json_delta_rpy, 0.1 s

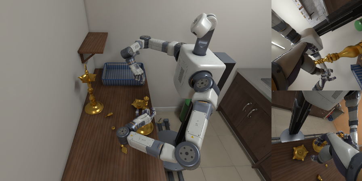R 385 -125 1068, 0 0 -100, -73 69 0, 44, tips 15 17 125, 23 76 125, 6 77 125, -10 40 66, -21 39 60. L 361 163 1042, -12 -99 -7, 98 -11 -19, 77, tips 15 -1 125, 24 -93 125, 7 -93 125, -10 -40 65, -21 -39 59. Base. Camera 476 770 1721, -6 -76 -64, -100 5 4

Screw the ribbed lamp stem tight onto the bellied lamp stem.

{"right": {"position": {"x": -3.3, "y": 21.1, "z": 6.8}, "rotation": {"roll": 0.0, "pitch": 0.0, "yaw": 6.7}}, "left": {"position": {"x": 2.5, "y": 2.3, "z": -8.0}, "rotation": {"roll": 3.8, "pitch": 5.6, "yaw": 2.3}}}
